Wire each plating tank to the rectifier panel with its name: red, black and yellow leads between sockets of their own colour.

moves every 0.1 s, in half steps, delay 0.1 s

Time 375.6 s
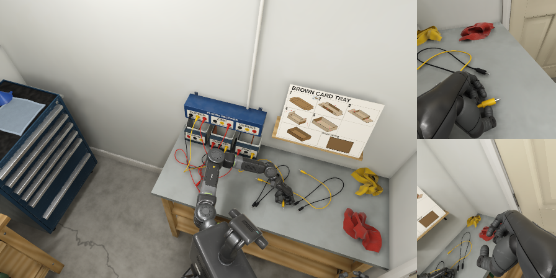C554 R624810317490542590599501511010t517529606i518564608m506543574r490540566l478539559e577836212 L595902426492586450401500516009t518470606i518436608m506457574r490460566l479461560e499847464

L499512499
hold
L497504500501500501500
Li499499500
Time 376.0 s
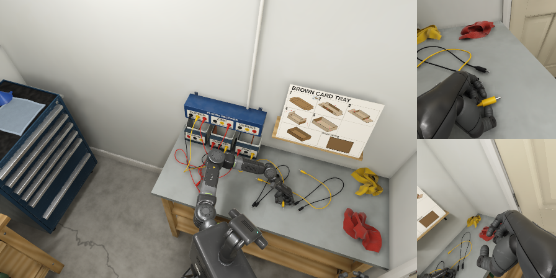C554 R624810317490542590599501511010t517529606i518564608m506543574r490540566l478539559e577836212 L595904426492587450401500516009t518470606i518436608m506457574r490460566l479461560e500848464

Lt499501501
hold
Lt499498501i500502501
Lt499496501i500504501
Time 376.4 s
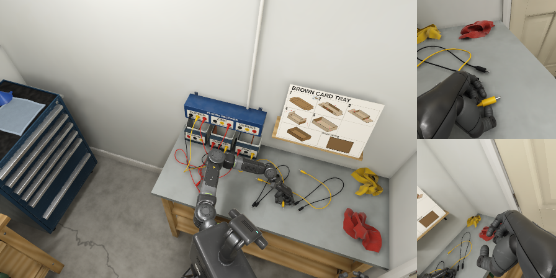C554 R624810317490542590599501511010t517529606i518564608m506543574r490540566l478539559e577836212 L595904426492587451401500516009t518470606i518436607m506457574r490460566l479461560e500848464

hold
Lt500496500i501505500
Li501505500
Li500505500
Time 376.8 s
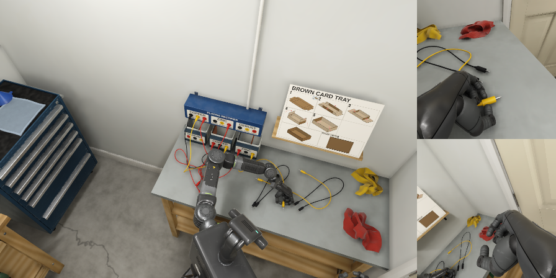C554 R624810317490542590599501511010t517529606i518564608m506543574r490540566l478539559e577836212 L595903426492587451401500516004t518467607i518439608m506457574r490460566l479461560e500848464

Lt499501499i500502499
Lt500496497i501505497m500500498r500500498l500500498
Lt501491495i502508495m500500497r500500497
L497504500t501490495i502509495m500500497l500500497
